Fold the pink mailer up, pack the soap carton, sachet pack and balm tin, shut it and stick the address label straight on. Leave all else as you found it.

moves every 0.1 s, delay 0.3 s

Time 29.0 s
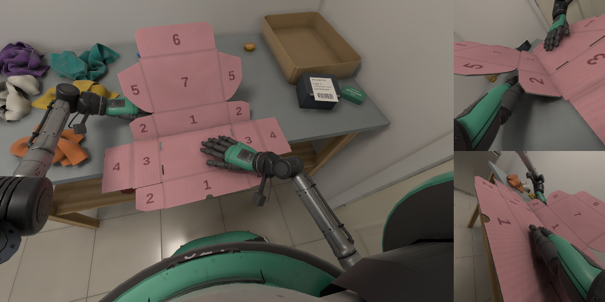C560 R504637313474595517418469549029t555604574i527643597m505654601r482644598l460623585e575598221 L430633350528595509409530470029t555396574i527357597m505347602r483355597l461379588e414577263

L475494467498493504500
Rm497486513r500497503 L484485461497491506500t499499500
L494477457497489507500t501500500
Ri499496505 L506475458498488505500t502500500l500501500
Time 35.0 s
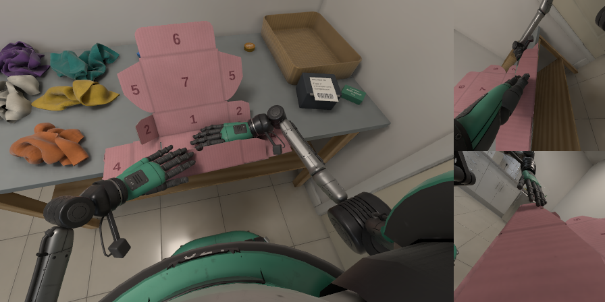C560 R499641329459591494411458483031t555604574i528644592m505656599r483646596l460623585e571598265 L460622294503594534423524441029t555396574i527356597m506346601r482354596l460379587e433593182

Rt502497503i499497504m500486514r500490511l500499501 L508522460498506491500m499501501r502502502e493471470
Ri499497504m500485514 L505530462497506491500l499496495e491476479
Rt502497503i499497504 L488525471496504493500r501503504e496484486
Rt502498503i499497505m500485514r500489511l500499501 L467511482495501495500m500499498r500503504e495490494
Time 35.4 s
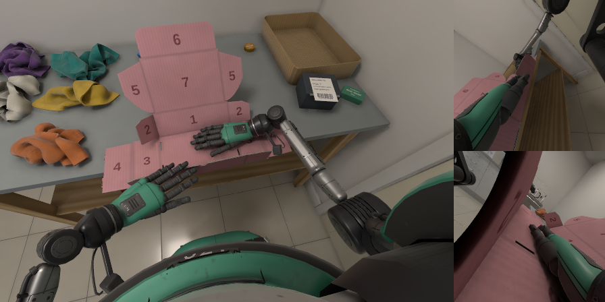C560 R499641330459591494411458483030t555604574i527645594m504655600r482646596l460623585e571598265 L466624278518591537424536447030t555396574i527356597m505346602r481352594l461380589e432580166

Rm500485514 L456501489495500497500e489492497
Ri499496505m500485514 L453498492496499498500r500502501
Rt502497503i499496505m500485515r500490509 L452497493496499498500r500501500
Rt503497502m500484515 L452496493496499498500m499501502l500501500
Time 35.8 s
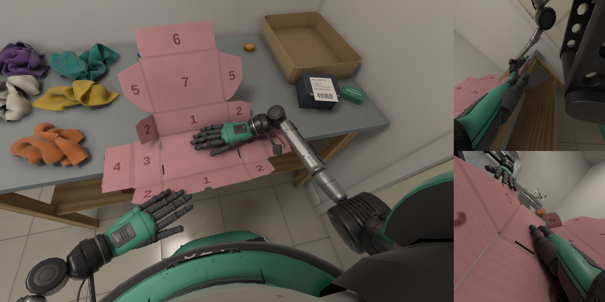C560 R499640329458591494411458483030t555604575i527645595m504654601r482645597l460622586e571597265 L458631267528591532425541448029t555396574i527356597m504347602r482355598l460379588e429574162

Ri500496506r500490510 L452496494496498498500m499500501r500500499
Rt503497502 L453496494496498498500l500498497
Rt504497502 L467497496497499498500r500499499
Rt505497501i499494506 L486499499r500499500
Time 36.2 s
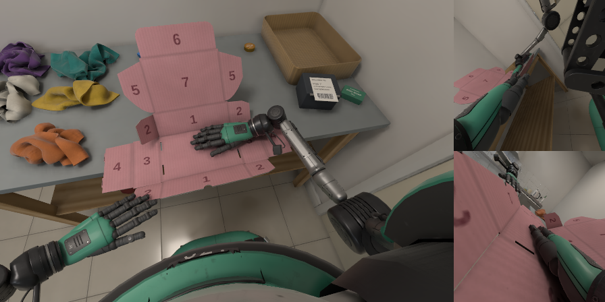C560 R499640329458590494411457483031t555604575i527645596m504654601r482645597l460622586e571597265 L438629262531591528427541445029t555396574i527356597m505347602r482356598l461380589e423572162

Rt506497501i499494507m500484515r501490510l500500499 Lr500499500
Rt505497501i499494506 L501500502
Ri499495505
Rt503498501i499494506l500501500
